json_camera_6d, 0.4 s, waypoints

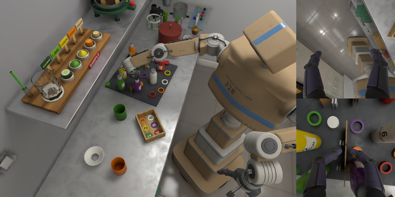R -92 -150 1547, 13 27 96, 94 28 -20, 18, tips 0 -18 146, 0 17 147. L 314 328 762, 1 56 83, -56 -68 47, 126, tips 0 75 146, 0 -74 147. Base. Camera 1260, -1 -56 -83
{"right": {"position": [-0.092, -0.150, 1.547], "rotation": [0.318, -0.923, 0.216, 0.939, 0.277, -0.202], "gripper": 0.018, "thumb": [0.000, -0.018, 0.146], "index": [0.000, 0.017, 0.147]}, "left": {"position": [0.314, 0.328, 0.762], "rotation": [-0.825, 0.473, -0.309, -0.565, -0.677, 0.472], "gripper": 0.126, "thumb": [0.000, 0.075, 0.146], "index": [0.000, -0.074, 0.147]}, "base": [0.000, 0.000, 0.000]}

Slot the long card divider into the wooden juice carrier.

{"right": {"position": [-0.094, -0.150, 1.547], "rotation": [0.319, -0.923, 0.217, 0.940, 0.278, -0.200], "gripper": 0.009, "thumb": [0.000, -0.013, 0.146], "index": [0.000, 0.012, 0.147]}, "left": {"position": [0.314, 0.328, 0.762], "rotation": [-0.825, 0.473, -0.310, -0.565, -0.678, 0.470], "gripper": 0.126, "thumb": [0.000, 0.075, 0.146], "index": [0.000, -0.074, 0.147]}, "base": [0.000, 0.000, 0.000]}
